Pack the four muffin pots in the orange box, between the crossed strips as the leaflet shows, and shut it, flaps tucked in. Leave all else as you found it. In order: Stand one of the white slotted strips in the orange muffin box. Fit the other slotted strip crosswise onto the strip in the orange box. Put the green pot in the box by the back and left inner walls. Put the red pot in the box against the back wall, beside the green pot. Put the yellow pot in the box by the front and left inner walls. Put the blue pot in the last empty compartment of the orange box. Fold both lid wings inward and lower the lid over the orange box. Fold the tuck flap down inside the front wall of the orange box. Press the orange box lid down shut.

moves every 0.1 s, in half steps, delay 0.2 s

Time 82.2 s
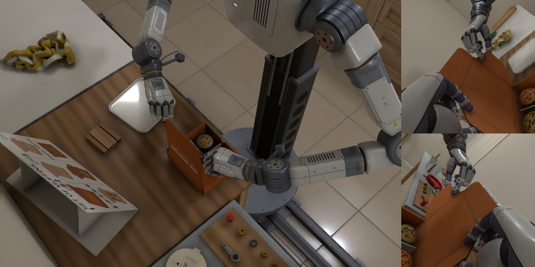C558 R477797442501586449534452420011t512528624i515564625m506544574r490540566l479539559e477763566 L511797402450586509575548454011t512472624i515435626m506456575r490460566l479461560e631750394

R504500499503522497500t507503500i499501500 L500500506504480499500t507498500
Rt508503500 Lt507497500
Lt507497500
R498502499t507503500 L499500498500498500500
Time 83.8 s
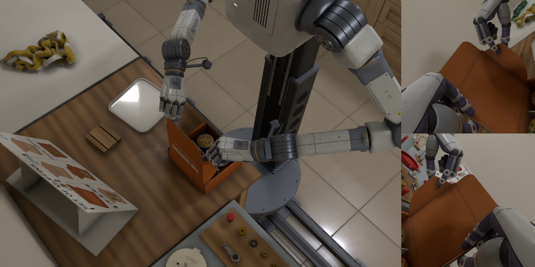C558 R482797442482584448513450414001t512534625i516556626m506544574r490540566l479539559e507771567 L512797408446584490582550474001t513466625i516443626m506456575r490460566l479461560e638754410

Rt504519493i503487493m500500497r500500497 L497500510t503481494i502513494m500500497r500500497l500500497
Rm500500497r500500497l501500497 Lt504480493i503514493m500500497l501500497
Ri502488494m500500497r500500497 Li502513494m500500497r500500497
R503498497498500499500m500500497r500500497l501501498 Lm500500497r500500497l501499497
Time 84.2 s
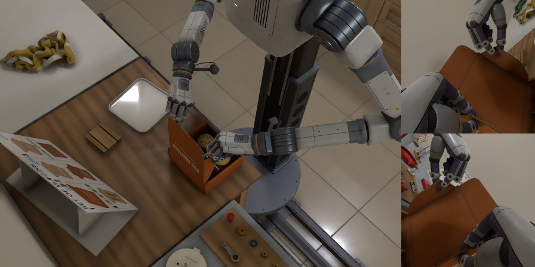C558 R486797441472579445517448416000t513536624i517551624m506544573r490540565l479539558e513771567 L512797411441579481580552470000t513464625i517449625m506456574r490460565l479461559e639757417

R504498499i499489495m500500497r500500497l500500498 Lm500500497
Rm500500497r500500497l500500498 Lt507483494m500500497r500500497l500500498
Rm500500497l500500498 Lm500500497l500500498
R504500499498498501500t507515495m500500497r500501497l500501498 L501500504499502502500m500500497r500499497l500500498
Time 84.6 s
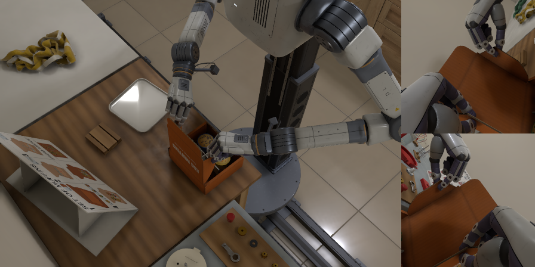C558 R485797441472579445517448416000t512538623i519549624m506544569r490540561l479540555e513771567 L511798411441579481580552470000t511461624i517450624m506456570r490460561l479460555e639757417

R510506507492492506500 L507504510495506509500
R520512516486486513500m500500497l500501498 L518510518489514518500i502512495m500500497l500499499
R528520525479480521500 L531518524483520524500t508483494r499499499l500499499
R533524529476476524500m500501498r500501499l500501499 L539526524480524525500t508484495i502510496m500499498
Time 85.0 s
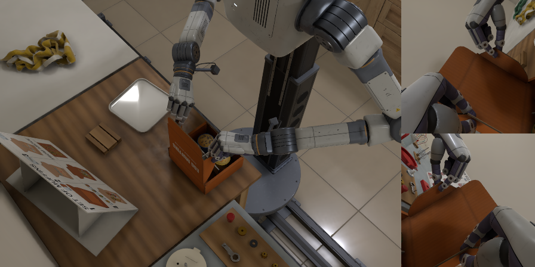C558 R487797441472577443520446418000t512537623i517550624m506544565r490541557l479540552e511770568 L512798412439577481578554468000t511461624i517450624m506456566r491459558l479460552e639755414

R534532533478474527500 L540532526478526527500t507483494i502512495r499499499l500499499
R532534532479472527500 L538534528476528524500t507483494i502513494m500499499r500499499
R531538530483472530500r499502499 L535538529475530522500
R529542527487470532500 L532540526471530521500t508483494r500499499
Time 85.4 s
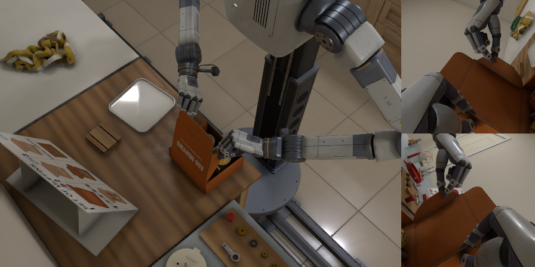C558 R492801446470565430537441429000t512538623i517550624m506545563r490541556l478541551e492763576 L517801416427565481565559452000t512461624i517449625m506456563r490459557l479459552e637743393

R528546525489470532500 L528544525470530518500
R523548521490472533500 L525548522469528514500
R519550520494474536500 L522550519468526511500
R516550517498476537500 L519550514466524509500
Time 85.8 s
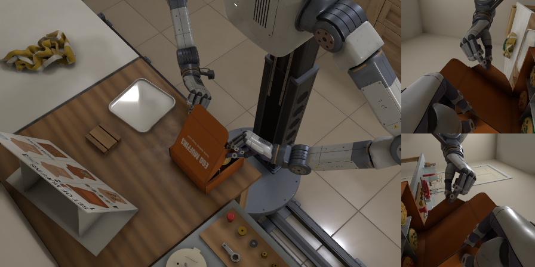C558 R499808452473549417565445447000t512538623i517550624m506545562r490543556l478542551e478758575 L525808421414548486542555428000t511461624i517448625m506455563r490457556l478458551e633743389

R511542512499482531500 L514542508471520506500
R507532506500488521500 L507530506478514504500
R504518501501492511500 L501518504t509484494i502513494
Rt508515495
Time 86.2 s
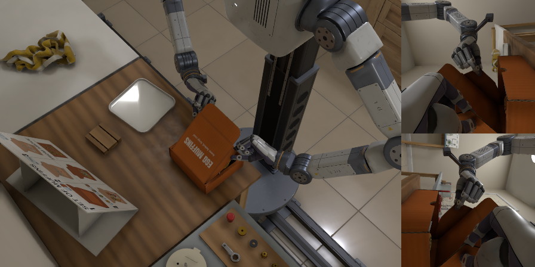C558 R502817456476539411583461460000t511538623i517551624m506545562r490543556l478542551e474758572 L529817424409540490527540412000t511461624i517448625m506455563r490457556l478458551e630745389

hold
R499502498
hold
Lt507489497i502509497
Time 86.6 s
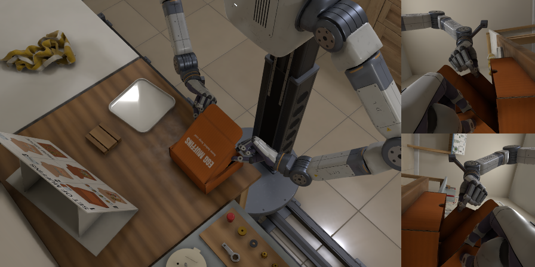C558 R503819457476538411586465463000t511538623i517551624m506545562r490543556l478542551e474758571 L530819424408538490524535410000t511461624i516447625m506455563r490457556l478458551e630746389

Lt501498499i500502499
Lt500502500i500499500
Rt509515495 Lt500504500i499497500
Lt501506500i499493500m500500501r500500501l500500501
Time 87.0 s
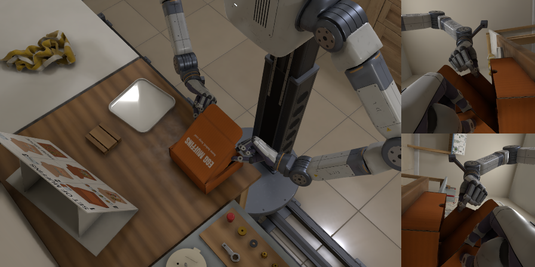C558 R502819457476538411586465463000t511538623i517551624m506545562r490543556l478542551e474758571 L530819425408538491524535410000t511461624i517447625m506455563r490457556l478458551e630746389

Lt504508500i499491500m500502504r500500503l500500503
L498500499t505507501m500503505r500503505l500501503
Lt504504501m500501504r500502506l501502505
Lt502500501m500500503r500501503l500501503
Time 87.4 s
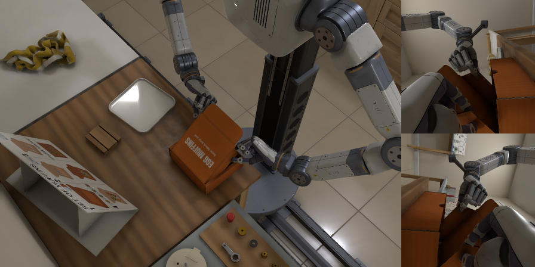C558 R502819457476538411586465463000t512538623i517552624m506545562r490543556l478542551e474758571 L529819425408538491524536410004t511468624i516441625m506455564r490458557l478458552e629746389

Lt500499500m500500502r500500502
L503502503m500500502r500500502l500500502
L516502511m500500502
L530502519m500500502r500500502
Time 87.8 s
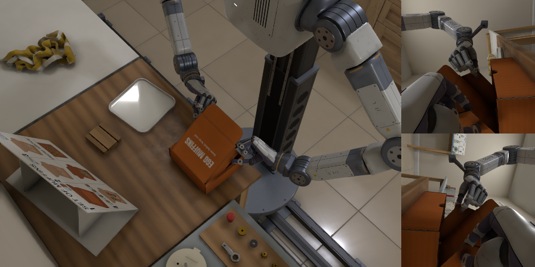C558 R502819457476538411586465463000t512538623i517552624m506545562r490543556l478542551e474758571 L529819425408538491524536410009t515471625i515437625m506457569r490460562l478460556e629746389

Rt510514495 L541502518m500500502r500500502l501500501
L546502505m500500502r500500502
L549496477m500500502l500500501
L549492454m500500502l500501501
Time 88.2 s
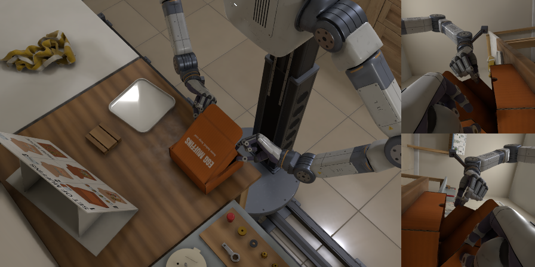C558 R502819457476538411586465463000t512538623i517552624m506545562r490543556l478542551e474758571 L534819428408538491524536410008t515470624i515437625m507457571r490460565l478460558e632745390

L541492454m500499502
L529494467
L513496483
hold
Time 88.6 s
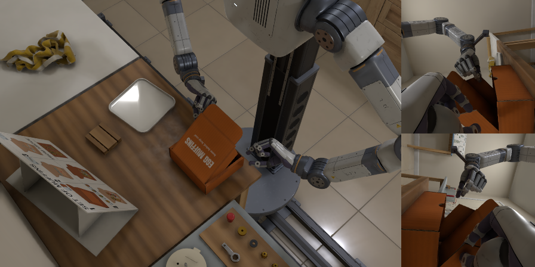C558 R502819457476538411586465463000t512538623i517552624m506545562r490543556l478542551e474758571 L543818422408538491524536410008t515470624i515437625m507457573r490460566l478461559e635739388

hold
L503484484501498484500t500503500i499496500
L504464466501494467500t500515500i499484500
L486446450503486453500t500526500i499473500
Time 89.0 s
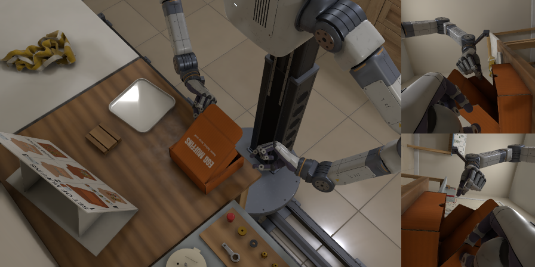C558 R502819457476538411586465463000t512538623i517552624m506545562r490543556l478542551e474758571 L545818419408538491524536410009t515471624i515437625m507457574r490460566l478461560e636737387

L456440450509476448500t500524500i500476500
L427434450513464450500
L411438455515456456500
L414448466518454466500
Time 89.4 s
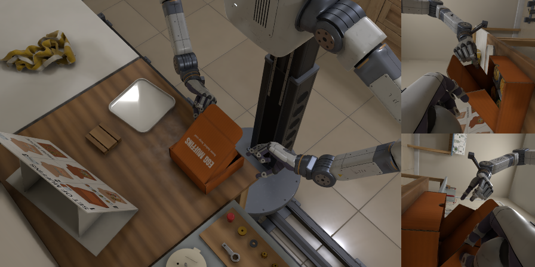C558 R502819457476538411586466463000t512538623i517552624m506545562r490543556l478542551e474758571 L543810411423563485541529413044t515493625i514412625m507456574r490460566l479461560e638722380

L428458475520458475500
L435468479521456479500e510594559
L438484490527452481500
L438500507535450481500
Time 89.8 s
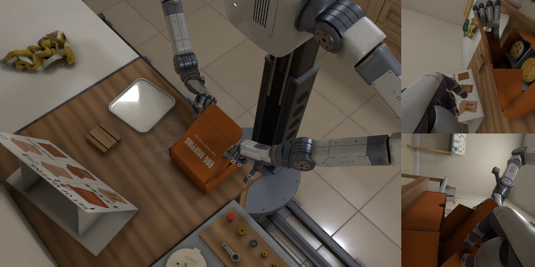C558 R502819457476538411586465463000t512538623i517552624m506545562r490543556l478542551e474758571 L527799403448582475571525434052t515499624i515407625m507456574r490460566l479461560e638726382

L439512524541450483500
Rt511514496 L439518530541452481500
L442520533542454479500
L443520531542454477500
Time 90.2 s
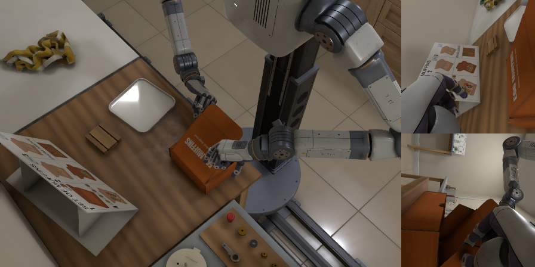C558 R502819457476538411586465463000t512538623i517552624m506545562r490543556l478542551e474758571 L516799404467593481591525467052t515499624i515407625m507456574r490460566l479461560e634750397

L445522532543456475500
L445522532543456473500
L447522530542458471500
L452526530541458468500
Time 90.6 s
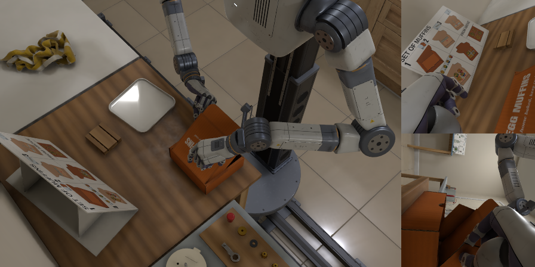C558 R502819457476538411586465463000t512538624i517552625m506545562r490543556l478542551e474758571 L505803411485599503599515503052t515499624i515407625m507456574r490460566l479461560e617769413

L456530529540460464500
L461534528538462461500e405518524
L465536525535464458500e414504487
L467538526534466454500e421492456
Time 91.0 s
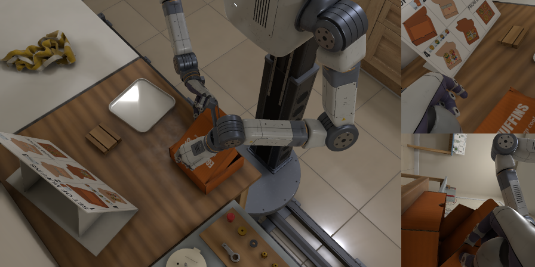C558 R502819457476538411586466462000t512538624i517552625m506545562r490543556l478542551e474758571 L496808419502595530594488533052t515499624i515407625m507456574r490460566l479461560e597778423

L470538523533468451500e422482440
L475536522531470453500e425478445
L481538522527474458500e438478455
L492540521522480467500e458482467
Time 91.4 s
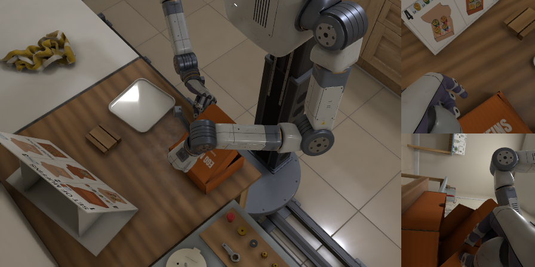C558 R502819457476538411586465462000t512538624i517552625m506545562r490543556l478542551e474758571 L491814424518584551578456545052t515499624i515407625m507456574r490460566l479461560e581777417

L505536518514488481500e483488478
L513528514507496492500e501496490
L510514507
hold
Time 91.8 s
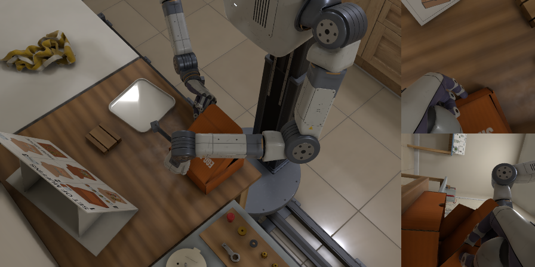C558 R502819457476538411586465463000t512538624i517552625m506545562r490543556l478542551e474758571 L488822430528566569554429546052t515499624i515407625m507456574r490460566l479461560e571774410

L500500500500500500500
hold
Rt509511496i502488495
Rt504505499i501495498
Rt500499500i500501500
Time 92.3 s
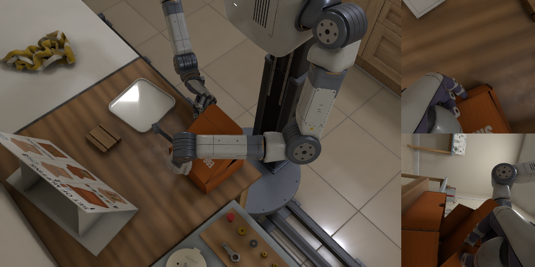C558 R502819457476538411586465463000t512538624i517553625m506545562r490543556l478542551e474758571 L490824431529565570553428545052t515499624i515407625m507456574r490460566l479461560e572774409

Rt500497500i499503500 Li500500501
Rt501495500i499504500
Rt502493500i499508500m500499504r500498504l500500502
Rt503494501r500499503l500499503
Rt502497501i499506501m500499508r500498507l501498506 Lt500497500i500501500
Rm500500505r500500504 Lt500492501i500506501m500500498r500500498l500500499
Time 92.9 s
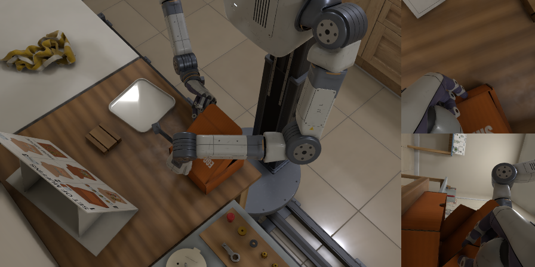C558 R502819456477539411586465463005t513532624i516559625m506544565r490542558l478541552e474758571 L490824431529565570553428545052t515499624i515407626m507456574r490460566l479461560e572774409

Rm500501504r500500504l500500503 Lm500500497r500500497l501500498
Rm500500502r500500502l500500502 Lm500500497l501500497
R511502512m500500502r500500502 Lt500496500m500500497r500500497
R526502524m500500502 Lm500500497l500499498
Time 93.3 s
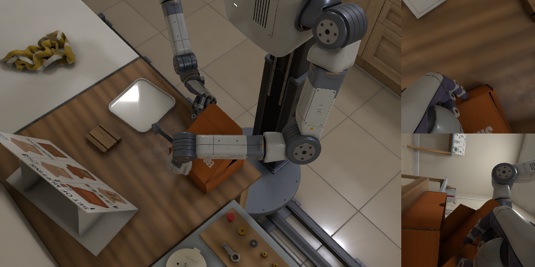C558 R502819456477539411586465463009t514530625i515563626m506544571r490542563l478540557e473758571 L489824430529565570553428545046t515494625i515410627m507456572r490460564l479461558e572774409

R529504538502498494500m500500502r500499501l501500501 Lr500499498
R517502541502496486500r500499501 Ll500499499
R495502540503490474500 Lt500498500i501504500m500500499
R475500536507486462500m500500501r500500501 Lm500500499r500499499l500500499
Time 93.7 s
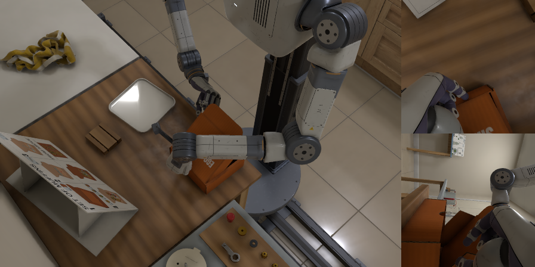C558 R507820461479540411585463463009t514530625i515563626m506544573r490541565l479539559e475757573 L490824431529565570553428545044t516492625i515410627m507456569r490459561l479460556e572774409

R464496531509484457500r500500501 Lt500497500m500500498r500499498l500500498
R466492530509484455500 Lt500499500l500499498
R475484520509484457500 Lt500500499i500500499
R485474510509482457500 Lt499501499i499499499r500500501l500500501
